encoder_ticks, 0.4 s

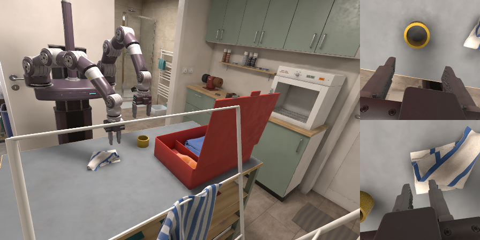R joints -30 65 8 58 0 47 33, 529 78 942, 2 1 -100, -6 -100 -2, 30. L joints 11 29 17 97 0 37 -11, 458 264 1045, -1 -1 -100, 1 -100 1, 80. Torso joints 819. Base. Camera 1373 -227 1462, -70 61 -38, 61 78 13
1711,2790,2144,2707,2051,2583,2424,30,2170,2377,2245,3153,2051,2470,1927,80,819,0,0,2048

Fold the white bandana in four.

1718,2774,2147,2722,2046,2592,2418,30,2170,2377,2245,3154,2051,2470,1927,80,819,0,0,2048
